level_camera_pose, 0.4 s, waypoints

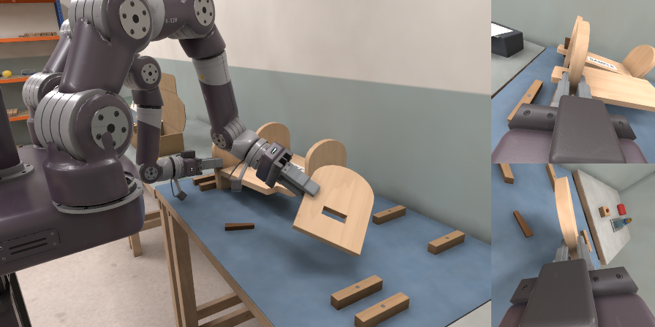R 120 325 728, 76 51 -40, 17 -75 -64, 18. L -112 384 1124, 85 11 52, 53 -13 -84, 18. Base. Camera 476, -2 33 94, 100 5 0
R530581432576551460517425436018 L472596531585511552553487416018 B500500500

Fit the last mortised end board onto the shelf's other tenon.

R523582446590544497527440424000 L472596531584512553554486417000
